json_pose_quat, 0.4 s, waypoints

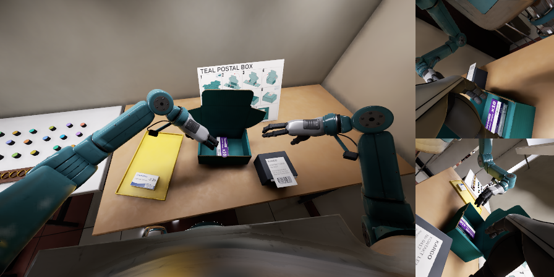R 396 -303 1001, 32 17 -93, 26 93 25, 96, tips 15 -12 123, 21 105 124, 4 106 126. L 430 -17 969, 26 -19 -95, 57 82 0, 76, tips 15 -1 125, 21 -92 125, 4 -92 125. Base. Head -6 54. Camera 121 -7 1416, 59 -6 -81, -10 -99 0
{"right": {"position": [0.396, -0.303, 1.001], "rotation": [0.146, 0.148, 0.972, 0.108], "gripper": 0.096, "thumb": [0.015, -0.012, 0.123], "index": [0.021, 0.105, 0.124], "middle": [0.004, 0.106, 0.126]}, "left": {"position": [0.430, -0.017, 0.969], "rotation": [0.156, 0.293, 0.942, -0.051], "gripper": 0.076, "thumb": [0.015, -0.001, 0.125], "index": [0.021, -0.092, 0.125], "middle": [0.004, -0.092, 0.125]}, "base": [0.000, 0.000, 0.000], "head": [-0.101, 0.941]}

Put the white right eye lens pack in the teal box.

{"right": {"thumb": [0.015, -0.013, 0.123]}, "left": {"position": [0.401, 0.077, 0.964], "rotation": [0.137, 0.496, 0.853, -0.088], "middle": [0.005, -0.092, 0.125]}}
